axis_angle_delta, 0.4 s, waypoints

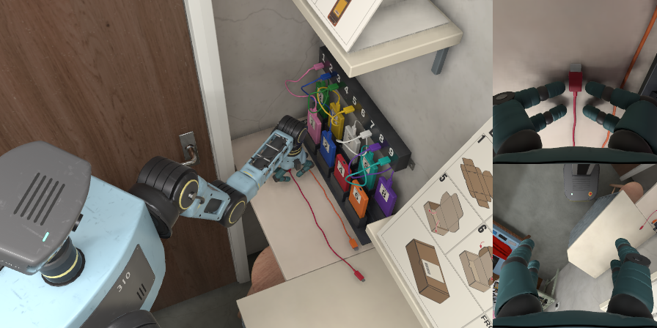R 331 -81 565, 0 0 -100, 0 100 0, 112, tips 19 -66 131, 19 66 131, -19 66 131, -19 -66 131. L 122 675 -6, -2 1 -100, 60 80 0, 23, tips 19 20 109, 19 -19 109, -19 -19 109, -19 19 109. Base. Camera 502 -124 1240, -34 50 -80, 87 49 -6

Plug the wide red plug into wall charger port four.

right position: 0.0 0.0 0.0
left position: 0.0 0.0 1.2; gripper: 2.2; thumb: 0.0 0.0 0.0; index: 0.0 -0.1 0.0; middle: 0.0 0.0 0.0; ring: 0.0 0.0 0.0
base: 0.0 0.0 0.0
